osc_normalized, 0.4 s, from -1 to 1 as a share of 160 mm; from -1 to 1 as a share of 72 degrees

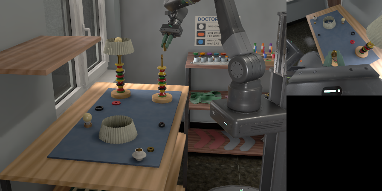R 298 -425 303, 52 48 -70, 68 -73 0, 15. Base. Camera 838 1338 699, -22 -91 -34, -97 24 -2

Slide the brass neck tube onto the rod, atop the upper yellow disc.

[0.139, 0.128, -0.029, 0.000, 0.000, 0.000, 0.82, 0.000, 0.000, 0.000]
